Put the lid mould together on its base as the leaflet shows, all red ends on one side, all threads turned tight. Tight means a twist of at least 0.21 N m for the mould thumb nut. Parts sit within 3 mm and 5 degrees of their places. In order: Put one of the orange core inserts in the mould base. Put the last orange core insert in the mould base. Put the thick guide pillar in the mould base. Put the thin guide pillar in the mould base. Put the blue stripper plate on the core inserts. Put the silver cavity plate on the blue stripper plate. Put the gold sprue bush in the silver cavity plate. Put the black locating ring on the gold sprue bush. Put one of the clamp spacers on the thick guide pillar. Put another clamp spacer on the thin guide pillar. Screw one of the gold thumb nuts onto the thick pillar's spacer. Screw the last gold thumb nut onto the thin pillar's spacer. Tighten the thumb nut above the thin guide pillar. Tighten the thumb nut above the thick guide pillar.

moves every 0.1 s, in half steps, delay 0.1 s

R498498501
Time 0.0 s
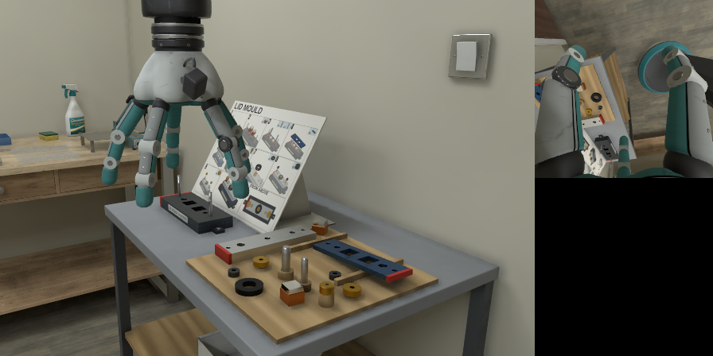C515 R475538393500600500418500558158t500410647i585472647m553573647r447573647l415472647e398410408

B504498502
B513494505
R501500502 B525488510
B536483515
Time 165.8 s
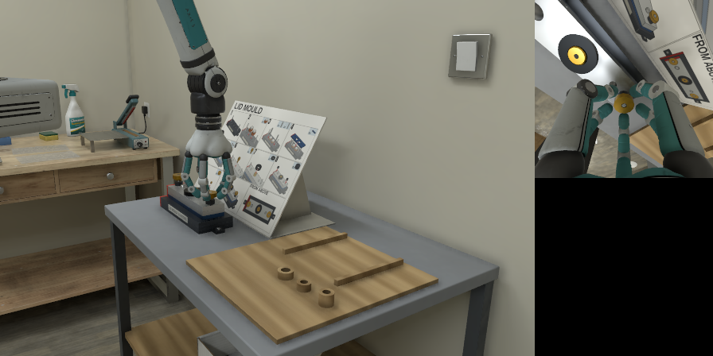C515 R468581519500600500554500416039t500472647i526492647m516523647r484523647l475492646e431431483

R499500498500396500500
R500500497500396500500
R500498497500396500500
R500498497500398500500
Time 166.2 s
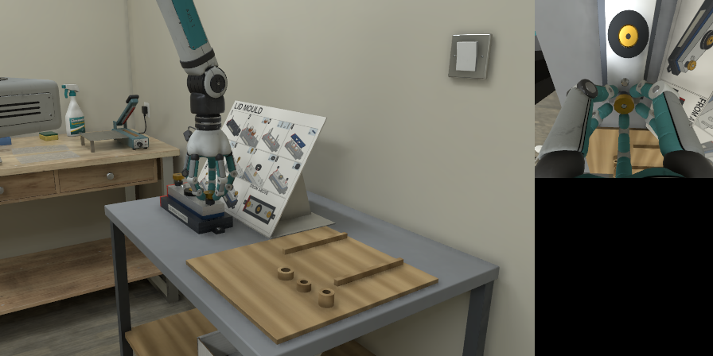C515 R468581520500600500598499479038t500473646i526492647m516522647r484522647l475492646e431431484

R499498498500398500500
R499498498500396500500
R499498498500396500500
R499498498500396500500
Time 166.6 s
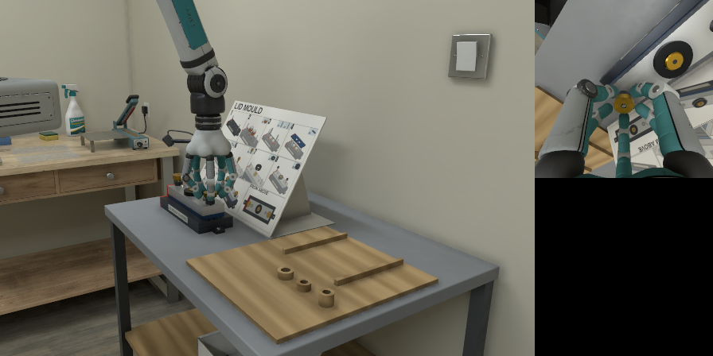C515 R468581520501600500585499553038t500473646i526492647m516522647r484522647l475492646e431431483

R499498498500396500500
R499498498500398500500
R500498497500398500500
R500498497500396500500
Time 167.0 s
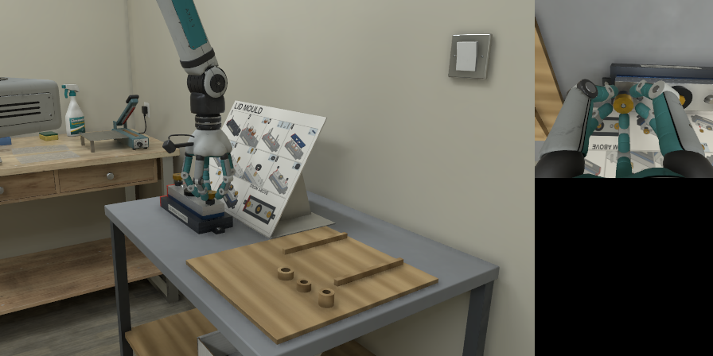C515 R468581520500600500523500597038t500473646i526492647m516522647r484522647l475492646e431430483

R499500498500396500500
R499500498500396500500
R499498498500396500500
R499498498500398500500
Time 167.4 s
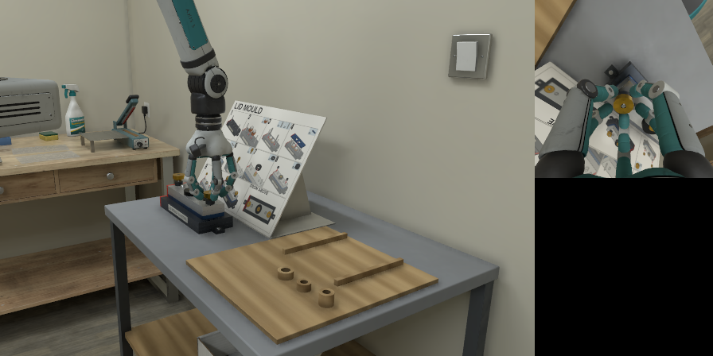C515 R468581519500600500448500585038t500473646i526492647m516522647r484522647l475492646e431431483

R499498498500398500500
R500498497500396500500
R500498497500396500500
R499498498502396499500
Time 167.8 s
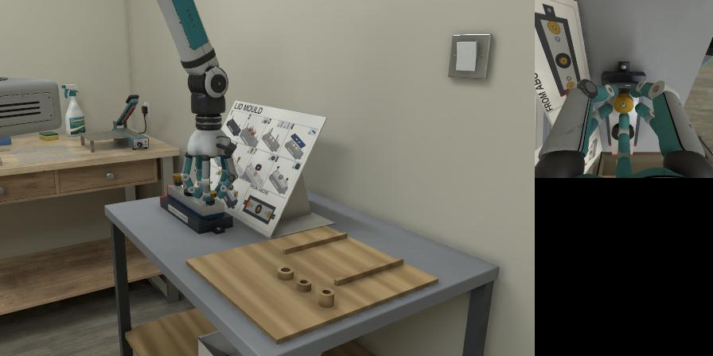C515 R468581519500600500403500525038t500473646i526492647m516522647r484522647l475492646e431431483

R499498498502396499500
R499498498500406500500
R499498498500444500500
hold
